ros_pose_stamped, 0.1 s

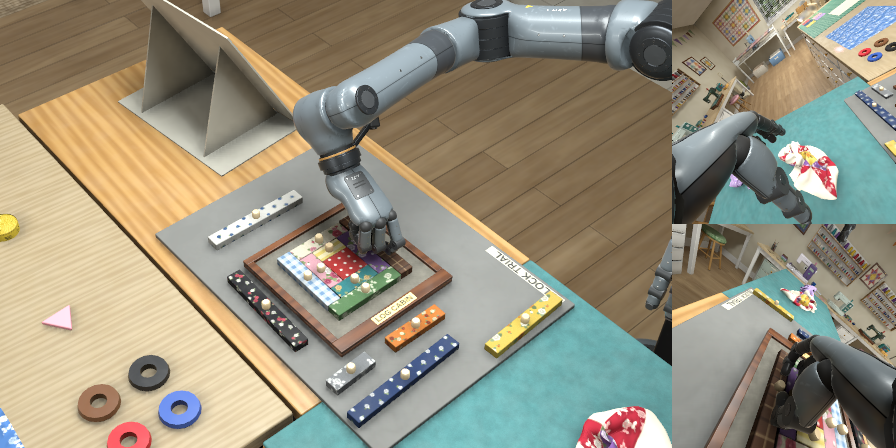R 473 -478 36, 4 6 -100, 35 93 7, 12, tips 17 26 108, 26 65 109, 6 44 71, -13 41 64. L 505 -29 287, 0 0 -100, -100 0 0, 96, tips 17 13 122, 29 -106 123, 6 -107 125, -18 -107 121. Camera 1352 80 1114, -58 -41 -70, -58 81 0
right_pose: {position: {x: 0.4729, y: -0.4779, z: 0.0363}, orientation: {x: 0.178, y: 0.983, z: 0.033, w: 0.015}}
right_gripper: {position: 0.0122}
right_thumb: {thumb_x: 0.0172, thumb_y: 0.0258, thumb_z: 0.1078}
right_index: {index_x: 0.0256, index_y: 0.0652, index_z: 0.1094}
right_middle: {middle_x: 0.0056, middle_y: 0.0438, middle_z: 0.0715}
right_ring: {ring_x: -0.0132, ring_y: 0.0406, ring_z: 0.0637}
left_pose: {position: {x: 0.5047, y: -0.0295, z: 0.2871}, orientation: {x: -0.707, y: 0.707, z: 0.000, w: 0.000}}
left_gripper: {position: 0.0960}
left_thumb: {thumb_x: 0.0168, thumb_y: 0.0126, thumb_z: 0.1220}
left_index: {index_x: 0.0291, index_y: -0.1060, index_z: 0.1235}
left_middle: {middle_x: 0.0056, middle_y: -0.1069, middle_z: 0.1246}
left_ring: {ring_x: -0.0180, ring_y: -0.1070, ring_z: 0.1210}

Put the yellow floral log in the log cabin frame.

right_pose: {position: {x: 0.4728, y: -0.4777, z: 0.0463}, orientation: {x: 0.180, y: 0.983, z: 0.033, w: 0.015}}
right_gripper: {position: 0.0121}
right_thumb: {thumb_x: 0.0177, thumb_y: 0.0263, thumb_z: 0.1078}
right_index: {index_x: 0.0259, index_y: 0.0656, index_z: 0.1094}
right_middle: {middle_x: 0.0056, middle_y: 0.0438, middle_z: 0.0740}
right_ring: {ring_x: -0.0132, ring_y: 0.0404, ring_z: 0.0662}
